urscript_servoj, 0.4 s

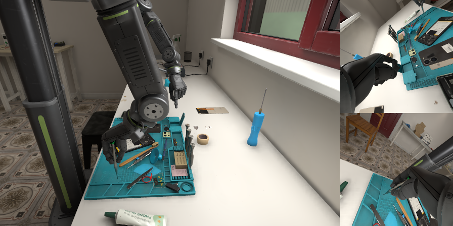R joints 49 69 -120 80 -65 54 24, 163 -445 837, -5 -3 -100, -86 51 3, 1, tips 11 33 104, 21 47 106, 5 44 105, -8 34 52, -18 34 47. L joints 58 -2 -120 53 113 -18 -45, 421 -119 842, -6 0 -100, -13 99 1, 0, tips 28 -65 79, 24 -89 104, 5 -33 54, -8 -32 49, -18 -31 46. Torso joints 924. Base. Camera 189 -866 1180, 25 86 -45, 96 -26 2
servoj([0.8483, 1.2076, -2.0914, 1.3921, -1.1367, 0.9406, 0.4253]) # right
rq_move(253) # right
set_thumb([0.011, 0.033, 0.104]) # right
set_index([0.021, 0.047, 0.106]) # right
set_middle([0.005, 0.044, 0.105]) # right
set_ring([-0.008, 0.034, 0.052]) # right
set_little([-0.018, 0.034, 0.047]) # right
servoj([1.0207, -0.0374, -2.0960, 0.9290, 1.9796, -0.3183, -0.7784]) # left
rq_move(255) # left
set_thumb([0.028, -0.065, 0.079]) # left
set_index([0.024, -0.089, 0.104]) # left
set_middle([0.005, -0.033, 0.054]) # left
set_ring([-0.008, -0.032, 0.049]) # left
set_little([-0.018, -0.031, 0.046]) # left
set_torso([0.924])
set_base([0.000, 0.000, 0.0000])

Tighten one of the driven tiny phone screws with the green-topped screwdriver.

servoj([0.8311, 1.1865, -2.0876, 1.3681, -1.1243, 0.9319, 0.4166]) # right
rq_move(255) # right
set_thumb([0.012, 0.036, 0.103]) # right
set_index([0.020, 0.044, 0.105]) # right
set_middle([0.005, 0.044, 0.104]) # right
set_index([0.024, -0.092, 0.102]) # left
set_base([0.000, 0.000, -0.0002])
